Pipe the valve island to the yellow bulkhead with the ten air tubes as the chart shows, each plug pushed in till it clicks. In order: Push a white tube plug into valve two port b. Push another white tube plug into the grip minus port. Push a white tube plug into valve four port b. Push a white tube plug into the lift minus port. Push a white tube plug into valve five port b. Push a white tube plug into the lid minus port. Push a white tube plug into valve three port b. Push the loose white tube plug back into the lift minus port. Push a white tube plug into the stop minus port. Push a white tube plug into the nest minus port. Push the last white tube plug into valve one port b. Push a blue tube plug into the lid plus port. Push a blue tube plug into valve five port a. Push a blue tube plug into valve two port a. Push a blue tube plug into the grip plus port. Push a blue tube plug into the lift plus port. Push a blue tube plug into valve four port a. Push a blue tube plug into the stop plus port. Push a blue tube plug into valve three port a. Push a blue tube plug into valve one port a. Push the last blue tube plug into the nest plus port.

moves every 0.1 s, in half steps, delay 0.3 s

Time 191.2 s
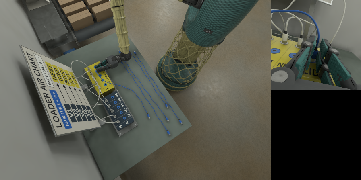C570 R440724374414500449449500586012e479627473

hold
hold
hold
hold
hold
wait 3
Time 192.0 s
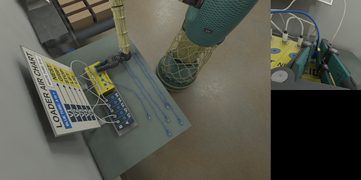C570 R440724374414500449449500586012e479627473

hold
hold
hold
hold
hold
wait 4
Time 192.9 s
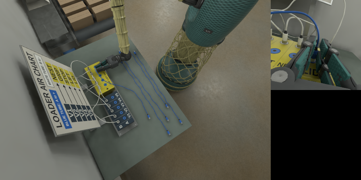C570 R440724374414500449449500586012e479627473

hold
hold
hold
hold
hold
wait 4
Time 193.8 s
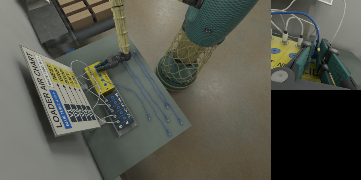C570 R440724374414500449449500586012e479627473

hold
hold
hold
hold
hold
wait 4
